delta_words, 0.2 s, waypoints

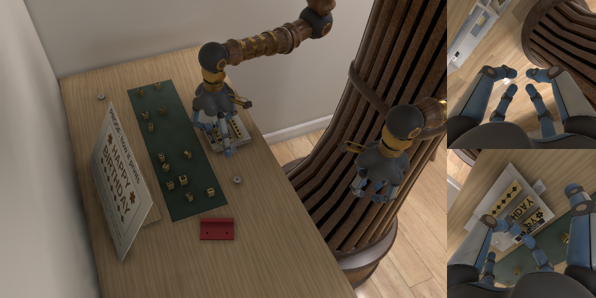R -25 984 883, 0 100 0, -93 0 -37, 10, tips 0 -14 164, 117 0 176, 0 16 164, -117 0 176. L 420 970 635, 0 100 0, -42 0 91, 34, tips 0 27 179, 27 0 179, 0 -27 178, -27 0 179. Base. Camera 1844, 0 78 63, 100 0 0

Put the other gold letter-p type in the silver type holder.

R right 1 down 1 near 2 tipaway 0 close 10t500513490i500500500m500480484r500500500 L right 0 open 1t500500500i500500500m500499500r500500499 B500500500
